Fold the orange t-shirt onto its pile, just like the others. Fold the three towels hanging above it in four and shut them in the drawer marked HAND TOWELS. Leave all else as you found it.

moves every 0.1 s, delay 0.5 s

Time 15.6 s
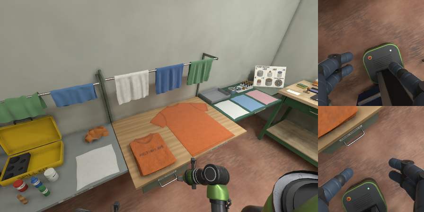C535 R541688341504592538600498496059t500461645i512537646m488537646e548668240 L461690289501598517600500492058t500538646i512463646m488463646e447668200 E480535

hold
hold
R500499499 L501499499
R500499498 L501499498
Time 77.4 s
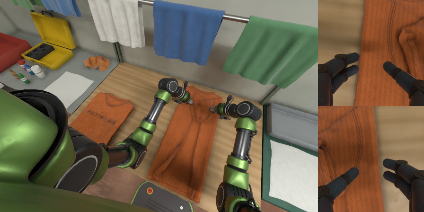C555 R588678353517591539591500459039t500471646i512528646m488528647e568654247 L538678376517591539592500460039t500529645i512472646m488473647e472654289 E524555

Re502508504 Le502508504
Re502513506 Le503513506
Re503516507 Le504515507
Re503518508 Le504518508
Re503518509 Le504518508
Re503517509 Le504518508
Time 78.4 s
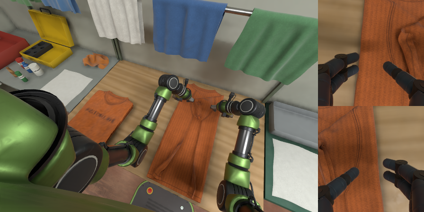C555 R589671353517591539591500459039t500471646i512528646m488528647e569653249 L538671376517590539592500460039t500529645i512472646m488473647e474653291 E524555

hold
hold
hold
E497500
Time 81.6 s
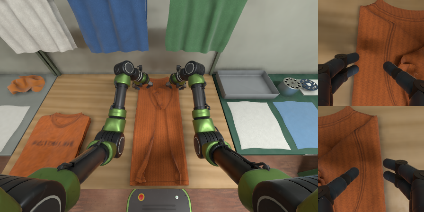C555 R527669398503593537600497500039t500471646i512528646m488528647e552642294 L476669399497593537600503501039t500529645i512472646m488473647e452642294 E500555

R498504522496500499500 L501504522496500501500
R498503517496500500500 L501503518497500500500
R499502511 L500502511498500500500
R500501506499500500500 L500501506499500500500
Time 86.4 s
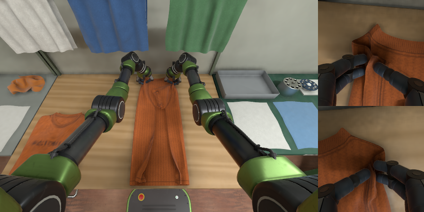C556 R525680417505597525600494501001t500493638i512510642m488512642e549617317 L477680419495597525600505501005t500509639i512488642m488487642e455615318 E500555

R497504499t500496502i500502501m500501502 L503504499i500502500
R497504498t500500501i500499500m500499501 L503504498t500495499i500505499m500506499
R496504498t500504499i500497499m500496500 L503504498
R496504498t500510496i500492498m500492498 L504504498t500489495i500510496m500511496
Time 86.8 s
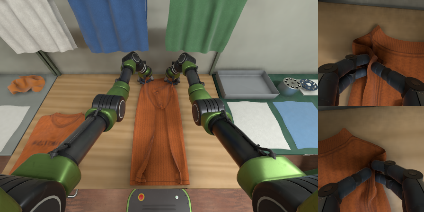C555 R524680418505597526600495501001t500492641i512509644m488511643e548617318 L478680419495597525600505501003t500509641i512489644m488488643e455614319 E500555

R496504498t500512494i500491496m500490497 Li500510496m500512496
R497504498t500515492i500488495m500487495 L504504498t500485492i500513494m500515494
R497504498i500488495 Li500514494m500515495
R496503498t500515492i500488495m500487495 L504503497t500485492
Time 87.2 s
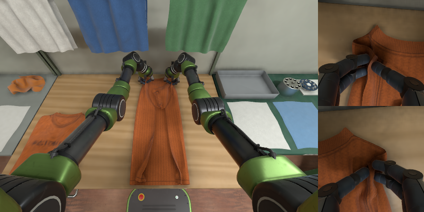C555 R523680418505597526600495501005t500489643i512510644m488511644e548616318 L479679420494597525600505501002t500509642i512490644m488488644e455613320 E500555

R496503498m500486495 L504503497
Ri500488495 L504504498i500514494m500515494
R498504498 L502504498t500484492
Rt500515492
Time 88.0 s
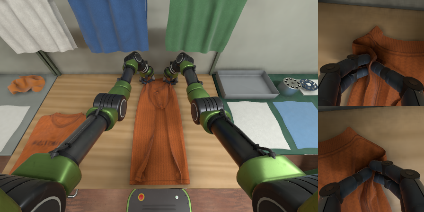C555 R521680418505597526600495501000t500493641i512506644m488508643e547616318 L481679420494597525600506501000t500508642i512491644m488490644e456613320 E500555

hold
Rm500486495
hold
hold
R499503497501500500500i500488494 L501503497501500500500
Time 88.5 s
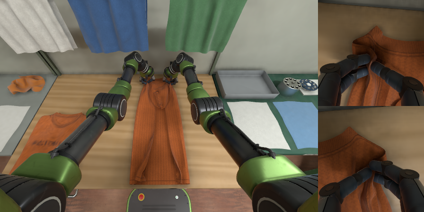C555 R521680418505597526600495501000t500493642i512506644m488508643e547616318 L481679419494597525600506501000t500508642i512491645m488490644e456612320 E500555

R499502496502500501500 L501502496502500499500
R499500494504500501500 L501500494504501499500
R500497492506500502500 L500497492506501498500
R500494489509500503500t500516491 L500494489509500497500m500515494
R500490487511500503500 L500491486511500497500i500515494
R500486484513500503500m500486494 L500487483513500497500
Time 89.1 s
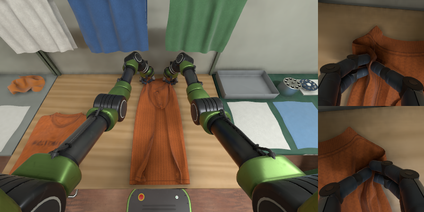C555 R521680418505596526600494501000t500493642i512505644m488508644e547616318 L481679419494596526600506501000t500507642i512491645m488490644e456613319 E500555

R500483481514500503500 L500484480514501497500t500483491
R500483479515500502500 L500482478515501498500i500515493m500515493
R500482477514500501500 L500481477515500499500
R500481476514500500500 L500481476514500500500
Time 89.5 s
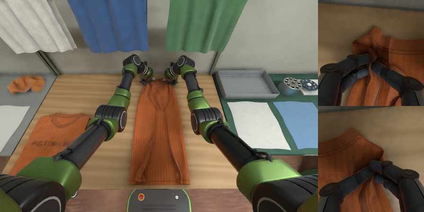C556 R521679415503595532600497500000t500493642i512505644m488507644e548625311 L481678417496595532600504500000t500508642i512491645m488491644e456623312 E500555

R500480475513500500500 L500480475513500500500
R500480474512500500500 L500480473512500500500
R500479473512500500500 L500479472512500500500
R500478472511500500500 L499478471511500500500
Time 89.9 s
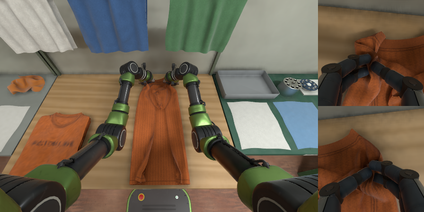C556 R521673410500588547600500500000t500493642i512505644m488507644e549638299 L481673411500588547600500500000t500508642i512492645m488491645e454637300 E500555

R500478471510500500500 L499477471510500500500
R500477470509500500500 L500477471509500500500
R500477470509500500500 L500477470509500500500
R500476469508500500500 L500476469508500500500
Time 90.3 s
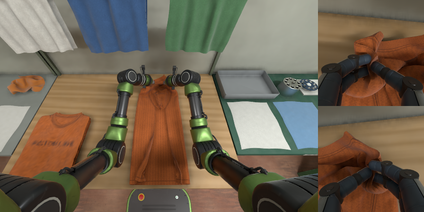C555 R521665401500578562600500500000t500493642i512505644m488507644e550647286 L481665402500578563600500500000t500508642i512492645m488491645e453647287 E500555

R500476468508500500500 L500476468507500500500
R500475467507500500500 L500475467507500500500
R500475468506500500500 L500475467506500500500
R500476470505500500500 L500476469506500500500
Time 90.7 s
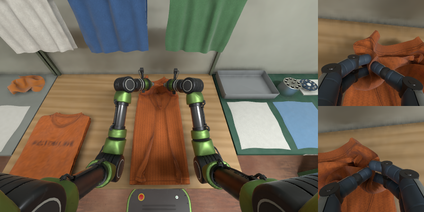C555 R521657391500570572600500500000t500493642i512505644m488507644e551653274 L481657392500570572600500500000t500507642i512492645m488492644e452653275 E500555

R500479473505500500500 L500479472505500500500
R500482477 L500483477
R500486481503500500500 L500486481502500500500
R500489487 L500489487
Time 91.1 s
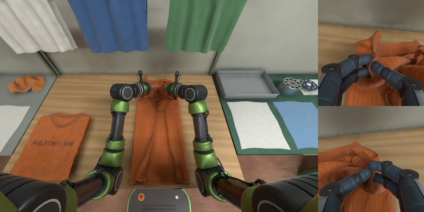C555 R521649382499563577600500500000t500493642i512505644m488507644e552657264 L481649383500563577600500500000t500507642i512492645m488492644e451656265 E500555

R500494492 L500493491
R500496495
hold
hold
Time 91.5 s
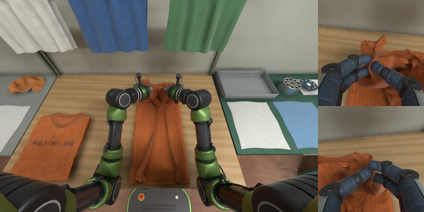C555 R521641371499558581600500501000t500493642i512505644m488507644e553658258 L481641372500558581600500500000t500507642i512492645m488492644e450658258 E500555

hold
hold
hold
R500500500
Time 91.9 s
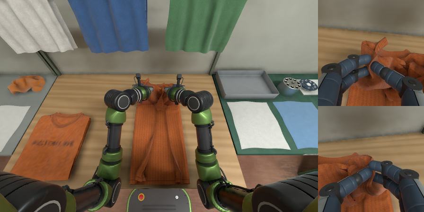C555 R521639369499557582600500501000t500493642i512505644m488507644e554659256 L481639370500558582600500500000t500507642i512492645m488492644e450659256 E500555

hold
hold
hold
hold
R500499499
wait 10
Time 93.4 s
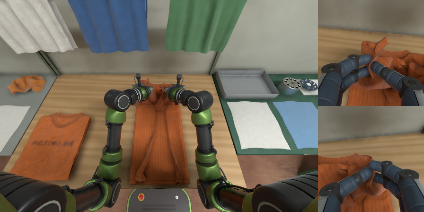C555 R521639369499557582600500501000t500493642i512505644m488507644e554659256 L481639369500558582600500500000t500507642i512492645m488492644e450659256 E500555

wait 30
R502498497501500500500 L500498497501500500500
R505496494502500500500 L500497494502500500500
R509494489503500500500 L499494490504500500500
R512492486504501500500 L499492486505500500500
R514491484505501500500 L499491483506499500500
R515490483506500499500 L500491482506499500500
R515491483505500499500 L500491483505500500500
R514491484505500500500 L499491484505500501500
R511493487504500500500 L499493487504500501500
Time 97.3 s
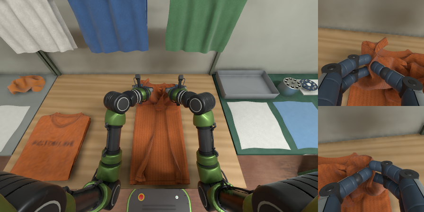C555 R522638367499556583600500501000t500493642i512505644m488507644e554659253 L481638368500556583600500500000t500507642i512492645m488492644e450659254 E500555

R508495490503500500500 L499495490504500500500
R505496494 L500497494
hold
hold
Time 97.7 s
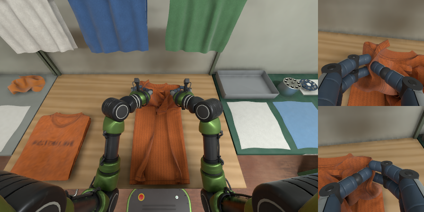C555 R528635362500551586600500500000t500493642i512505644m488507644e556660247 L481635363500550587600500501000t500507642i512492645m488492644e449660248 E500555

hold
hold
hold
hold
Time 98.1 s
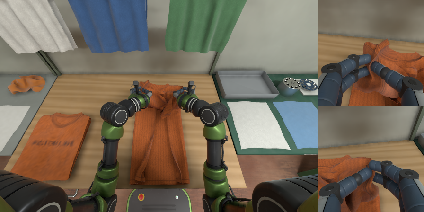C555 R531633358500547588600500500000t500493642i512505644m488507644e557660242 L481633359500546589600500500000t500507642i512492645m488492644e448660243 E500555

hold
B498500500
B491500500
B479500500
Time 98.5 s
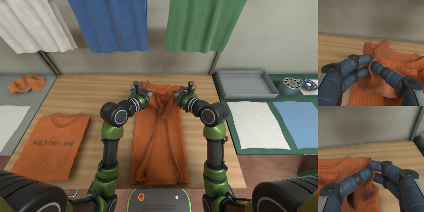C555 R531633358500547588600500500000t500493642i512505644m488507644e557660242 L481633359500546589600500500000t500507642i512492645m488492644e448660243 E500555

R500498496501500500500 B465500500
B453500500
B444500500
B439500500
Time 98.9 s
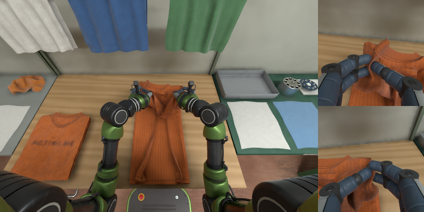C555 R531633358500547588600500500000t500493642i512505644m488507644e557660242 L481633359500546589600500500000t500507642i512492645m488492644e448660243 E500555

B438500500
B440500500
B445500500
B453500500
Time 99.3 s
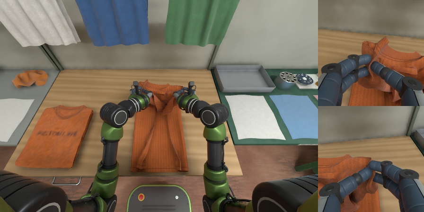C556 R531633357500547588600500500000t500493642i512505644m488507644e557660243 L481633358500546589600500500000t500507642i512492645m488492644e448660245 E500555

B463500500
B476500500
B489500500
hold
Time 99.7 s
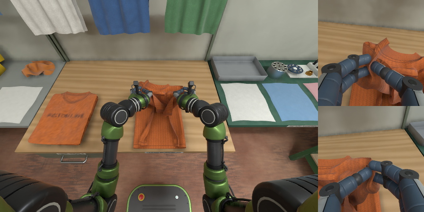C555 R531633358500547588600500500000t500493642i512505644m488507644e557660246 L481633359500546589600500500000t500507642i512492645m488492644e448660247 E500555

hold
hold
hold
hold
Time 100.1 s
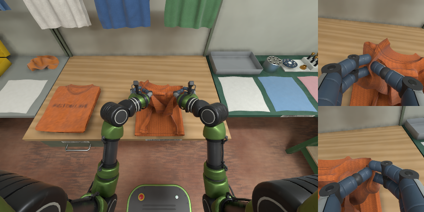C555 R531632359500546589600500500000t500493642i512505644m488507644e557660245 L481632360500546589600500500000t500507642i512492645m488492644e448660246 E500555

hold
hold
hold
hold
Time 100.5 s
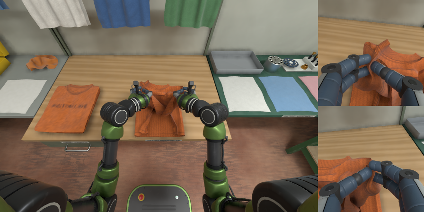C555 R531633358500547588600500500000t500493642i512505644m488507644e557660241 L481633359500546589600500500000t500507642i512492645m488492644e448660243 E500555

hold
hold
hold
hold
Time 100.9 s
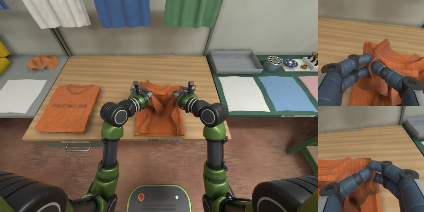C555 R531633358500547588600500500000t500493642i512505644m488507644e557660242 L481633359500546589600500500000t500507642i512492645m488492644e448660243 E500555

hold
hold
hold
hold
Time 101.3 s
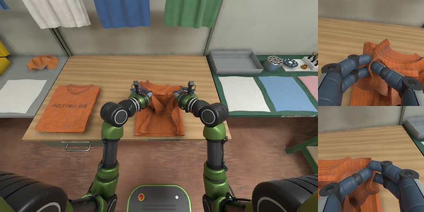C555 R531633358500547588600500500000t500493642i512505644m488507644e557660242 L481633359500546589600500500000t500507642i512492645m488492644e448660243 E500555

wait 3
R500501498 L500500498
R500502496501500500500 L500502496501500500500
R500505493503500500500 L500505493503500500500
R500507490504500500500 L500508489504500500500
R500511487506500500500 L501511485506500500500
R500514484507500500500 L501514482507500500500
R500518482509500500500 L501518480508500500500
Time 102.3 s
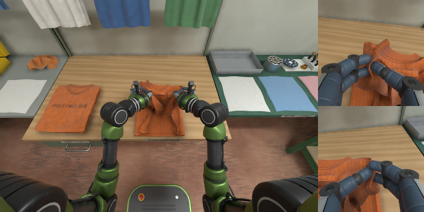C555 R531633358500547588600500500000t500493642i512505644m488507644e557660242 L481633359500546589600500500000t500507642i512492645m488492644e448660243 E500555

R501520480510500500500 L501520479509500500500
R501522480511500500500 L501521478510500500500
R501522480511500500500 L501522478511501500500
R501523480511500500500 L501522479511500500500
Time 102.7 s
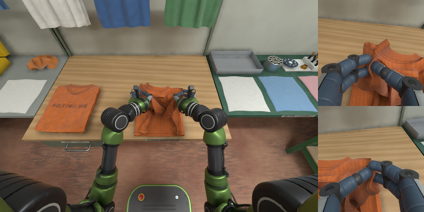C555 R531635355500543590600500500000t500493642i512505644m488507644e558660235 L481635356500542591600500501000t500507642i512492645m488492644e446660236 E500555

R501523481511500500500 L501523479511500500500
R501523482511500500500 L501523480511500500500
R501524483511500500500 L500524481511500500500
R501524483511500500500 L500523482511500500500
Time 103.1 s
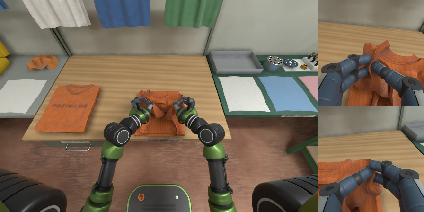C555 R531641350500534594600500500000t500493642i512505644m488507644e560658218 L481641350500534594600500501000t500507642i512492645m488492644e441658221 E500555

R501524484511500500500 L500523483511500500500t500483491
R501523486510500500500 L500522485510500500500
R502521488510500500500 L500522486510500500500
R501520489509500500500 L501521488510500500500
